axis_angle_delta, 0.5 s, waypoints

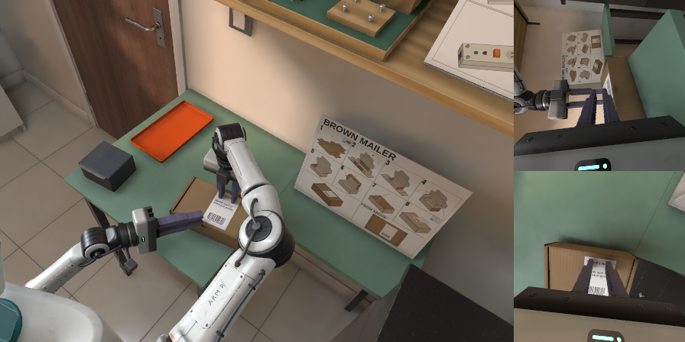R 587 -231 80, 1 0 -100, -19 -98 0, 30. L 481 -174 101, 58 -80 -15, -20 4 -98, 14. Base. Camera 20 -360 955, 61 6 -79, 21 -97 9

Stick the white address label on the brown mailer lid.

right position: -3.2 0.7 1.3; rotation: -0.02 0.97 0.23 0.4
left position: 3.6 11.7 3.2; rotation: -0.44 0.30 -0.85 0.1; gripper: 4.4
